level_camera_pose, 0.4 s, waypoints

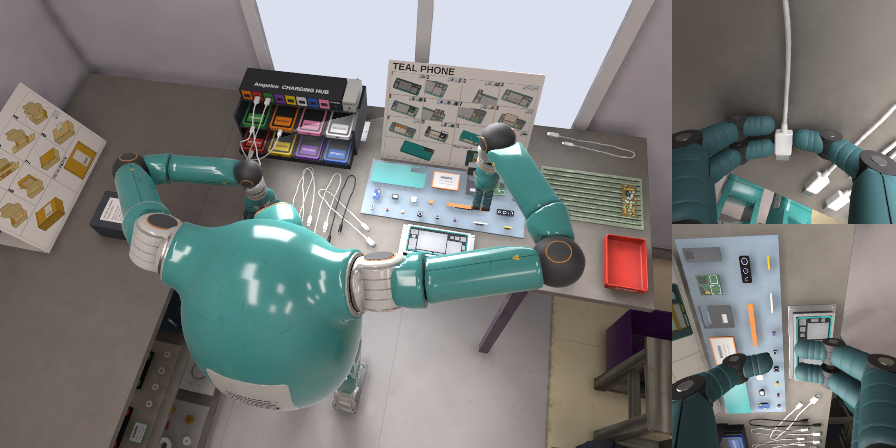R 257 1155 674, -1 100 -1, -21 -1 -98, 18, tips 0 -18 129, 12 17 130, -12 17 131. L -327 1349 743, 2 100 -4, 95 0 32, 15, tips 0 16 129, 12 -16 130, -12 -16 131. Base. Camera 1348, -8 88 47, 100 9 0
R564789418499600499479499402018t500500500i500500500m500500500 L418837436502600496595500532015t500500500i500500500m500500500 B500500500

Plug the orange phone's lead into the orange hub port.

R564789419499600499479499402018 L418838436502600496595500532013t500501500i500506501
